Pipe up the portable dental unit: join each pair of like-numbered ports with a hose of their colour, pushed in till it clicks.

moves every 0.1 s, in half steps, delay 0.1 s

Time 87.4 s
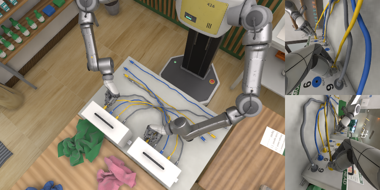C569 R422785346449557436579500438000t517542634i518558636m507548568r489547560e413698457 L479801295448557436578500437001t517461633i518437634m507451568r489453560e603745329

Rt503525489i506473487m500500501r500499501 Lt501486495i502514495
R510494508t500511495i502488494m500500504r500498505 L505494504t500499500i501500500
R516490514t499496500i500505499m500499509r500498507 L508490509t500501500i501499500
R520484521t499491501i499510500m500499510r501496508 L514484515i500499500
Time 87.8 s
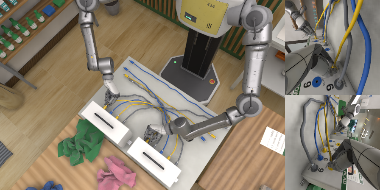C569 R422785346449557436579500438000t517542634i517559636m507548569r489546562e413698457 L479801295448557436578500437003t516463633i517436634m507451568r489453560e604745329

R528476530499504498500t498490501i499510500r500498507 L522476524500496500500
R532472537499508498500i499508500m500499504e496490521 L530470533500492500500t500501500i500499500
R532474537499512498500t499498500i499503500m500500502r500501502e496472509 L535468535501488502500t500503500i500498500m500500502r500501503
R528478539499520498500i499500500e498466497 L544474530504480500500t499504501i499498501m500504505r500502506e479382454
